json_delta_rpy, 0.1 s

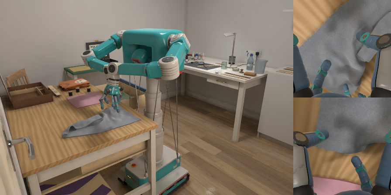R 346 -18 857, 1 0 -100, 84 -54 1, 55, tips 0 -36 123, 93 0 111, 0 32 123, -95 0 109. L 490 166 918, 26 -4 -96, 96 -6 26, 61, tips 0 37 123, 95 0 110, 0 -37 123, -96 0 108. Base. Camera 1067 1123 1383, -62 -70 -35, -74 67 -2

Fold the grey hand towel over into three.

{"right": {"position": {"x": -1.4, "y": -1.2, "z": -0.6}, "rotation": {"roll": 0.0, "pitch": -0.1, "yaw": 3.5}, "grip": 0.47}, "left": {"position": {"x": -16.3, "y": 3.4, "z": -5.0}, "rotation": {"roll": 0.2, "pitch": 2.1, "yaw": -0.2}}}
